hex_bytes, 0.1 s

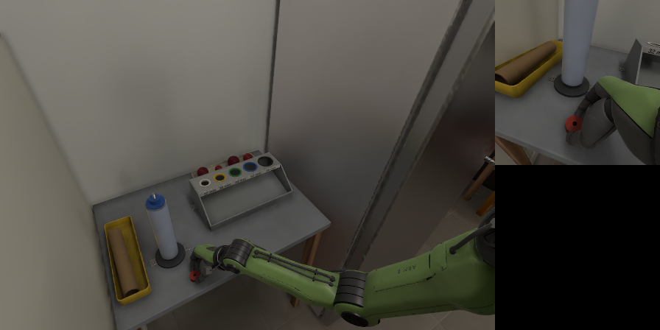R -141 796 429, -37 91 -21, -50 0 86, 16, tips 15 24 124, 15 67 125, 6 43 74, -10 40 65. Base. Camera 813, 1 64 77, 100 -2 0

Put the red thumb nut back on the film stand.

80C8007EB800800800FFF80080F7F97FE7F47FB800800800800800800800800800
